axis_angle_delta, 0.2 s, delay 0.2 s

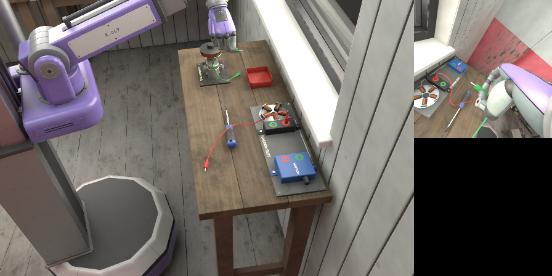R 567 -162 280, 6 -11 -99, -23 -97 9, 0, tips 19 39 105, 19 56 103, 7 32 70, -8 28 64, -17 31 57. Camera 175 -1084 950, 21 66 -72, 93 -36 -6

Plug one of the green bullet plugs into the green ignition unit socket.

position: -0.1 -11.5 -5.7; rotation: -0.64 -0.09 0.76 11.2; thumb: 0.3 2.3 -1.9; index: 0.4 -1.8 -1.4; middle: 0.0 0.0 0.0; ring: -0.1 0.0 -0.2; little: 0.1 0.0 0.1
